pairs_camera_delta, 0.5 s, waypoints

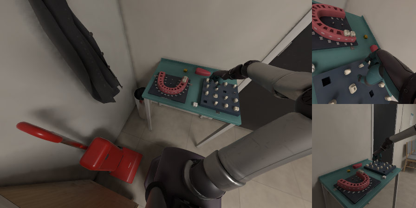R 386 -131 706, 0 55 83, -35 -78 52, 22, tips 16 21 124, 15 73 125, 7 43 74, -10 40 66, -21 39 59. Base. Camera 1416, 0 -56 -83

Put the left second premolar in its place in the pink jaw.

position x=+155 y=+78 z=-30 rotation rx=-0.4 ry=+21.3 rz=+31.7 grip=-1 thumb thumb_x=+0 thumb_y=+0 thumb_z=+0 index index_x=-1 index_y=-1 index_z=+0 middle middle_x=+0 middle_y=+0 middle_z=-1 ring ring_x=+0 ring_y=+0 ring_z=+0 little little_x=+0 little_y=+0 little_z=-1 | base forward=+0 left=+0 turn_left=+0.0
